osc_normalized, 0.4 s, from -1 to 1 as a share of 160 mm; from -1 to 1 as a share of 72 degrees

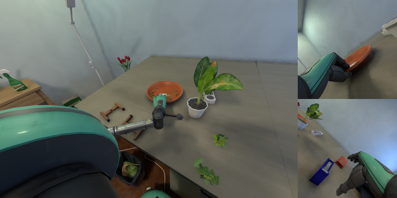R 409 -452 942, 52 16 -84, 74 40 54, 96, tips 15 -12 123, 21 106 124, 4 106 125, -13 107 122, -28 104 102. L 544 369 777, 56 38 -74, -61 -41 -67, 1, tips 15 -40 125, 21 -55 126, 4 -56 126, -13 -63 122, -28 -59 110. Base. Head 43 31. Camera 156 61 1232, 50 58 -64, 67 -73 -14

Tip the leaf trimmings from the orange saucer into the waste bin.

[0.000, 0.000, 0.000, 0.000, 0.000, 0.000, -1.00, 0.000, 0.000, 0.000, 0.000, 0.000, 0.000, 0.000, 0.000, 0.000, 0.000, 0.000, 0.000, 0.000, 0.000, 0.000, 0.000, 0.000, 0.000, 0.000, 0.000, 0.000, 1.00, 0.001, -0.040, -0.011, -0.005, 0.019, -0.001, -0.001, 0.019, -0.006, 0.000, 0.000, 0.000, 0.000, -0.009, -0.001, 0.000, 0.000, 0.000, 0.000, 0.000]
